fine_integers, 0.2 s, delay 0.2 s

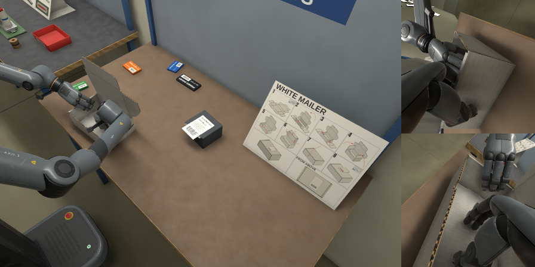R 500 -28 879, 1 1 -100, 7 100 1, 53, tips 17 12 124, 27 81 125, 6 81 125, -16 81 121. L 504 128 907, 54 -13 -83, -2 99 -16, 6, tips 17 -35 123, 24 -57 124, 6 -58 124, -13 -57 122. Base. Camera 284 -877 1811, 42 46 -78, 74 -68 0
50050,-2754,87925,1154,31323,87,5269,1747,1178,12397,2662,8070,12520,560,8124,12493,-1564,8112,12117,50449,12828,90740,-861,25622,-2005,570,1701,-3541,12331,2446,-5744,12372,560,-5778,12395,-1344,-5687,12152,0,0,0

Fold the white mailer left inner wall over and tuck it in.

49990,-2944,86617,1099,31341,272,5006,1447,1578,12397,2659,8243,12518,560,8124,12393,-1560,8167,12111,50543,12767,88666,-882,24837,-2431,0,1768,-4337,12029,2447,-5651,12367,560,-5655,12362,-1344,-5387,12052,0,0,0
